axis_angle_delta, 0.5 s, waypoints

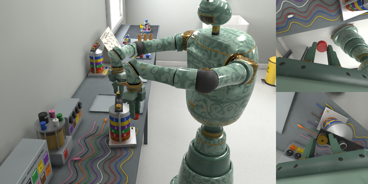R 526 -126 252, 0 1 -100, -37 93 1, 38. L 531 174 291, -1 2 -100, -76 -65 -1, 30. Base. Camera 846 1162 920, -28 -85 -45, -95 32 -1

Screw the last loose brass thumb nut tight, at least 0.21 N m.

right position: 0.0 0.0 -0.1; rotation: 0.01 -0.01 1.00 40.9
left position: 0.0 0.0 0.0; gripper: 0.0
base: 0.0 0.0 0.0
